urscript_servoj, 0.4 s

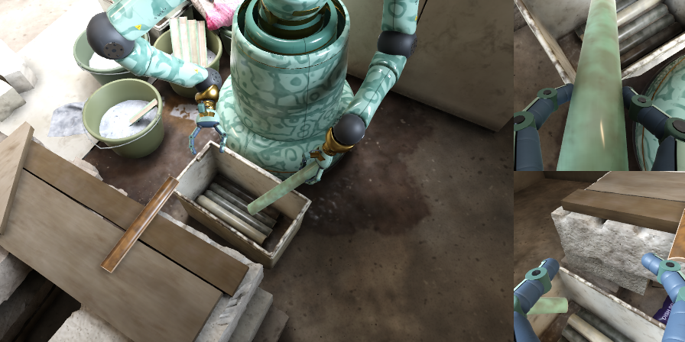R joints 31 68 -100 115 -68 -91 -132, 279 -283 406, 94 -22 -27, -24 -97 -4, 54, tips 0 -32 96, 0 33 97. L joints 32 12 -49 89 -144 62 -133, 358 -66 321, 5 -53 -85, -100 -10 0, 25, tips 0 17 96, 0 -19 96. Torso joints 13. Camera 753 -265 1136, -47 9 -88, 25 97 -3
servoj([0.5348, 1.1801, -1.7381, 2.0035, -1.1795, -1.5957, -2.2992]) # right
rq_move(91) # right
set_thumb([0.000, -0.032, 0.096]) # right
set_index([0.000, 0.033, 0.097]) # right
servoj([0.5505, 0.2058, -0.8510, 1.5575, -2.5081, 1.0813, -2.3214]) # left
rq_move(177) # left
set_thumb([0.000, 0.017, 0.096]) # left
set_index([0.000, -0.019, 0.096]) # left
set_torso([0.013])

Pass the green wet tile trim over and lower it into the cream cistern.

servoj([0.6112, 1.3199, -1.6226, 2.0677, -0.7814, -1.4387, -2.2793]) # right
rq_move(90) # right
set_thumb([0.000, -0.033, 0.096]) # right
set_index([0.000, 0.034, 0.097]) # right
servoj([0.5446, 0.2045, -0.8536, 1.5601, -2.5277, 1.0761, -2.3080]) # left
rq_move(222) # left
set_thumb([0.000, -0.012, 0.078]) # left
set_index([0.000, 0.021, 0.067]) # left
